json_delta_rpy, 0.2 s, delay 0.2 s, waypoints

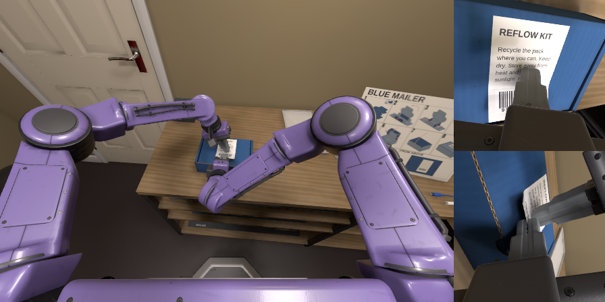R 507 10 88, 91 -10 -41, 41 -5 91, 0. L 558 1 86, -3 -37 -93, -10 -92 38, 0. Base. Head 0 52. Camera 125 0 621, 62 0 -79, 0 -100 0

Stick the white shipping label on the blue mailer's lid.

{"right": {"position": {"x": 0.8, "y": -0.1, "z": 0.1}, "rotation": {"roll": -0.2, "pitch": -0.6, "yaw": -0.2}}, "left": {"position": {"x": -0.7, "y": -0.2, "z": -4.8}, "rotation": {"roll": 0.1, "pitch": 0.2, "yaw": -0.6}}}
